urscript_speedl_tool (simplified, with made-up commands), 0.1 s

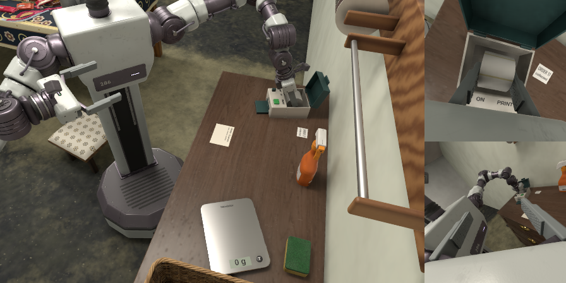R -268 485 609, 73 7 68, 63 31 -71, 104. L 350 816 926, 43 91 1, 1 0 -100, 53. Camera 864, 1 76 65, 100 -2 0

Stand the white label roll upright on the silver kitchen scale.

right: speedl(in_tool([0.000, 0.000, 0.000, 0.00, 0.00, 0.00]), a=5)
right: rq_move(0)
left: speedl(in_tool([0.068, -0.004, -0.150, 0.00, 0.00, 0.00]), a=5)
left: rq_move(142)
